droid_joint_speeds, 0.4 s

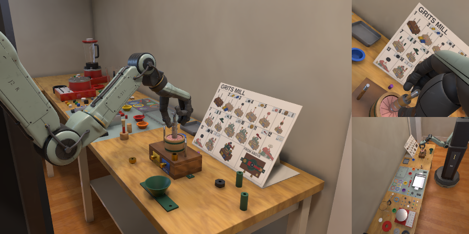R joints -103 19 109 -8 -88 10, -41 583 959, 1 5 -100, -1 100 5, 32, tips 19 30 149, 31 82 150, 8 82 150, -13 48 80. Torso joints 662. Base. Camera 815 49 1327, -80 50 -33, 53 85 0

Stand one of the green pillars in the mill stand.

[0.38, 0.08, -0.12, 0.26, 0.04, -0.28, 0.70, 0.000, 0.000, 0.000, 0.000, 0.000, 0.000, 0.000, 0.005, 0.000, 0.000, 0.000, 0.000, 0.000, 0.000, 0.000, 0.000]
